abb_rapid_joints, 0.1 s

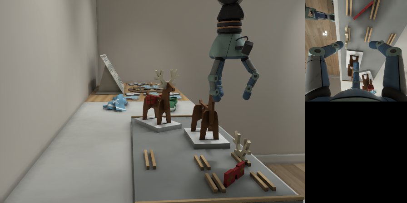R joints 19 4 105 4 63 1, 385 -129 204, -3 1 -100, 93 -36 -3, 71, tips 0 -44 146, 38 22 146, -38 22 147. Torso joints 230. Camera 612 585 322, -5 -98 -19, -100 5 0
MoveAbsJ [19.1,4.5,104.9,3.8,63.2,0.6], vmax, fine, tool0;
g_MoveTo 71.4;
Set_thumb [0.0,-43.6,146.4];
Set_index [37.7,22.2,146.2];
Set_middle [-37.7,22.1,146.7];
Set_torso [230.0];

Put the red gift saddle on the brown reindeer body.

MoveAbsJ [12.4,3.5,110.2,3.2,58.0,11.8], vmax, fine, tool0;
g_MoveTo 72.2;
Set_thumb [0.0,-43.3,146.4];
Set_index [37.7,21.7,146.1];
Set_middle [-37.9,22.2,146.8];
